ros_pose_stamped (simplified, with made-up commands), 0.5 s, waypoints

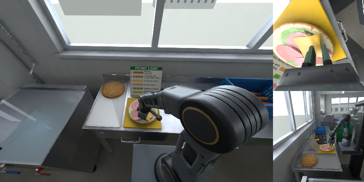R 341 130 70, 4 -1 -100, -91 41 -4, 21. Base. Camera 20 170 648, 70 3 -72, 4 -100 0
pose: {position: {x: 0.3408, y: 0.1299, z: 0.0697}, orientation: {x: -0.542, y: 0.840, z: -0.013, w: 0.013}}
gripper: {position: 0.0206}
base: {forward: 0.0000, left: 0.0000, turn_left: 0.000}

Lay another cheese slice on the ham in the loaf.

pose: {position: {x: 0.3410, y: 0.1298, z: 0.0698}, orientation: {x: -0.542, y: 0.840, z: -0.013, w: 0.013}}
gripper: {position: 0.0336}
